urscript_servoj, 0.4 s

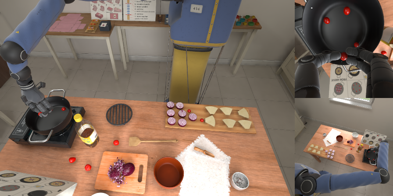R joints 107 66 -123 68 -66 9 16, 802 -824 220, 16 -5 -99, 21 98 -1, 13, tips 0 -20 159, 15 14 159, -15 18 161. Torso joints 909. Base. Camera 1222 -150 970, -63 -13 -77, -17 98 -3
servoj([1.8672, 1.1477, -2.1526, 1.1808, -1.1592, 0.1648, 0.2717])
rq_move(233)
set_thumb([0.000, -0.020, 0.159])
set_index([0.015, 0.014, 0.159])
set_middle([-0.015, 0.018, 0.161])
set_torso([0.909])
set_base([0.000, 0.000, 0.0000])

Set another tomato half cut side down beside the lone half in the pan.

servoj([1.8269, 1.0880, -2.1675, 1.0536, -1.1149, 0.2104, 0.2221])
rq_move(255)
set_thumb([0.000, -0.017, 0.157])
set_index([0.015, 0.015, 0.159])
set_middle([-0.015, 0.014, 0.159])
set_base([0.000, 0.000, -0.0001])
